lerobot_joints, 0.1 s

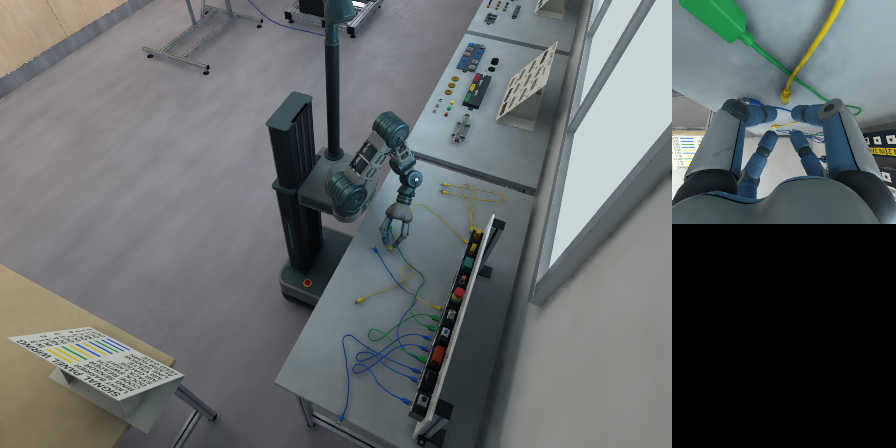R joints 62 -120 33 134 37 48 80, 326 -131 55, 3 -73 -68, 73 -46 51, 32, tips 0 -26 158, 26 0 158, 0 26 157, -26 0 158. Torso joints 580. Base. Camera 505 -1027 1385, -25 54 -81, 91 41 -1
{"j1.pos": 62.2, "j2.pos": -120.4, "j3.pos": 33.5, "j4.pos": 133.6, "j5.pos": 37.4, "j6.pos": 48.1, "j7.pos": 80.3, "grip.pos": 20, "thumb_x.pos": 0.0, "thumb_y.pos": -25.7, "thumb_z.pos": 157.7, "index_x.pos": 26.3, "index_y.pos": 0.0, "index_z.pos": 157.6, "middle_x.pos": 0.0, "middle_y.pos": 25.6, "middle_z.pos": 157.3, "ring_x.pos": -26.1, "ring_y.pos": 0.0, "ring_z.pos": 157.7, "t1.pos": 579.5, "forward.pos": 0.0, "left.pos": 0.0, "turn_left.pos": 0.0}

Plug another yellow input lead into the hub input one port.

{"j1.pos": 60.1, "j2.pos": -117.2, "j3.pos": 40.8, "j4.pos": 128.8, "j5.pos": 37.9, "j6.pos": 50.1, "j7.pos": 83.3, "grip.pos": 20, "thumb_x.pos": 0.0, "thumb_y.pos": -25.7, "thumb_z.pos": 157.7, "index_x.pos": 27.0, "index_y.pos": 0.0, "index_z.pos": 157.9, "middle_x.pos": 0.0, "middle_y.pos": 25.7, "middle_z.pos": 157.3, "ring_x.pos": -26.2, "ring_y.pos": 0.0, "ring_z.pos": 157.6, "t1.pos": 579.6, "forward.pos": 0.0, "left.pos": 0.0, "turn_left.pos": 0.0}
